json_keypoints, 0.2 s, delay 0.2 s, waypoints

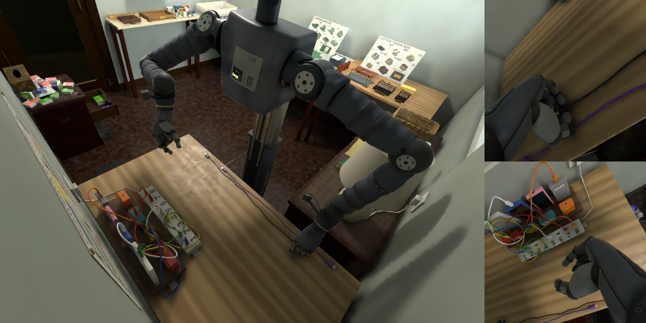R 397 -51 266, -7 80 -59, 56 -46 -69, 15, tips 15 26 124, 15 68 125, 7 43 74, -10 40 66, -22 39 60. L 211 464 -4, 0 1 -100, -100 9 0, 7, tips 17 -31 106, 18 -63 107, 7 -44 74, -10 -40 66, -21 -39 59. Base. Camera 708 497 856, -56 -42 -72, -69 71 12
{"right": {"points": [405.2, -147.1, 337.0, 387.5, -42.8, 277.8, 407.0, -58.9, 253.9], "thumb": [15.1, 26.0, 124.3], "index": [15.2, 68.4, 125.3], "middle": [6.5, 43.1, 74.3], "ring": [-9.9, 40.3, 66.5], "little": [-21.5, 39.1, 59.8]}, "left": {"points": [211.1, 463.6, 115.7, 197.3, 465.6, -4.3, 224.6, 463.1, -4.3], "thumb": [17.4, -31.0, 106.5], "index": [17.9, -63.0, 107.4], "middle": [6.6, -43.9, 74.3], "ring": [-9.6, -40.1, 65.7], "little": [-21.0, -38.6, 59.1]}, "base": [0.0, 0.0, 0.000]}

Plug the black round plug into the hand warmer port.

{"right": {"points": [405.2, -146.7, 337.7, 387.4, -42.4, 278.5, 407.0, -58.5, 254.5], "thumb": [15.4, 25.2, 124.8], "index": [15.2, 69.2, 125.4], "middle": [5.7, 43.2, 73.7], "ring": [-9.9, 40.3, 66.3], "little": [-21.3, 39.1, 59.9]}, "left": {"points": [210.6, 463.0, 115.1, 200.4, 464.6, -4.8, 220.3, 462.8, -4.9], "thumb": [17.4, -36.0, 106.5], "index": [19.0, -55.3, 108.0], "middle": [6.5, -43.2, 73.4], "little": [-20.5, -38.7, 58.7]}, "base": [0.3, 0.0, -0.001]}
